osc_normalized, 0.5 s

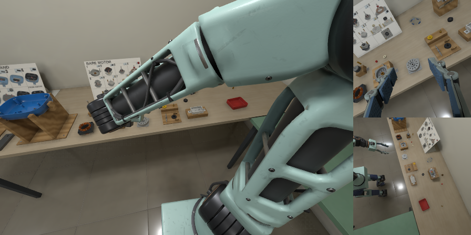R 431 239 302, 78 -1 -62, -13 -98 -15, 70. Base. Camera 0 125 668, 69 -9 -72, -12 -99 0

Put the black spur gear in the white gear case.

[0.590, -0.427, -0.110, -0.071, 0.192, 0.023, -0.01, 0.000, 0.000, 0.000]
